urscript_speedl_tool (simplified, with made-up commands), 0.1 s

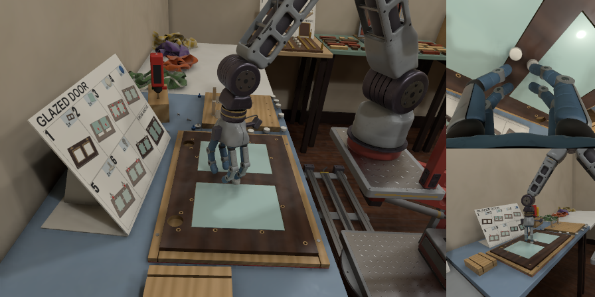R 34 486 676, -5 100 -4, 59 0 -81, 28, tips 19 -22 147, 18 23 147, -18 22 146, -18 -21 146. Base. Camera 1356, 3 53 85, 100 -5 0

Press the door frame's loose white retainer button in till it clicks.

speedl(in_tool([0.135, -0.099, -0.046, -0.02, 0.31, -0.53]), a=5)
rq_move(192)
set_thumb([0.000, 0.000, 0.000])
set_index([0.000, 0.000, 0.000])
set_middle([0.000, 0.000, 0.000])
set_ring([0.000, 0.000, 0.000])
set_base([0.000, 0.000, 0.00])
